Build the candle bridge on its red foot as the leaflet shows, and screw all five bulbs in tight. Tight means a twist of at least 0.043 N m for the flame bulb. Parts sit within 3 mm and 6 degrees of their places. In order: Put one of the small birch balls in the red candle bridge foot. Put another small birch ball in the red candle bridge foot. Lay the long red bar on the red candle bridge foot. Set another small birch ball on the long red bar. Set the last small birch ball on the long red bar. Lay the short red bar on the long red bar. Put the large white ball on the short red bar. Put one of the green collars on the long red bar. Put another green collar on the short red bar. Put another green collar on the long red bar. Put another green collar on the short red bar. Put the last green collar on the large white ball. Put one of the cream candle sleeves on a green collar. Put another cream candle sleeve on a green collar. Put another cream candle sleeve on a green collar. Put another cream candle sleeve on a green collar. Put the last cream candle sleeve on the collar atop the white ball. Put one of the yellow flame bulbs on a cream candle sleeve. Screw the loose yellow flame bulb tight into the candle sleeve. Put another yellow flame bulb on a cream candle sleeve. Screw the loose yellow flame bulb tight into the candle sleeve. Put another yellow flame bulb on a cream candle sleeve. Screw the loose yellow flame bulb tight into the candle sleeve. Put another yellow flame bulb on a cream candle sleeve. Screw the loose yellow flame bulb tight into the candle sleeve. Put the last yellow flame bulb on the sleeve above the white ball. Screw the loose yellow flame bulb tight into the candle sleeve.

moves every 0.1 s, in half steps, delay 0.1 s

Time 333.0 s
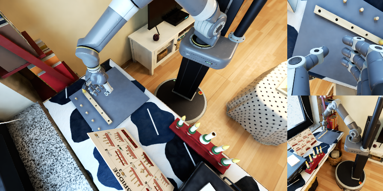C559 R429663357492599487411499545029t500473676i530524678m500526679r470525678e514544385

R393530556493512505500
R395532556493512505500
R395536556493514505500
R398540553493514505500
R414544544493512505500
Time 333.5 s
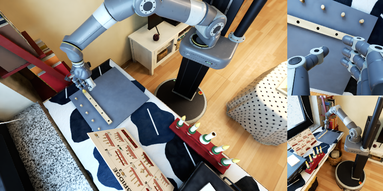C559 R400673373488598483417500556029t500473676i530524678m500526679r470525678e496568395

R437544532495510504500
R465528515497506503500
hold
hold
hold
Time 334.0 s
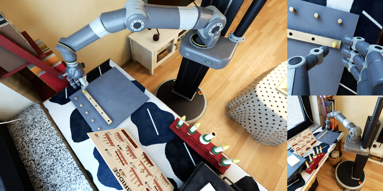C559 R388680379486597481421500561029t500473676i530524678m500526679r470525678e491580399

hold
R500500500
R499508498
R497524492
R497542491
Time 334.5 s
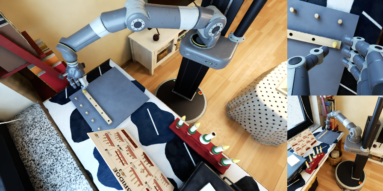C559 R388682378485597481421500561029t500473676i530524678m500526679r470525678e491582399

R499554496
R498548501501498502500
R501536502
R500522500t500504500i500496500m500494499r500496500
R500510500
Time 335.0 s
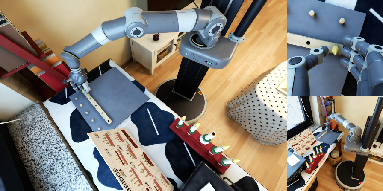C559 R388694378485597481420500560029t500473676i530524678m500526678r470525678e489590399

R500504500t500504500i500496500m500494499r500496500
Rt500504500i500496500m500495500r500496500
Rt500504500i500496500r500496500
Rt500504500i500496500m500496500r500496500
Rt500504500i500496500m500495500r500496500
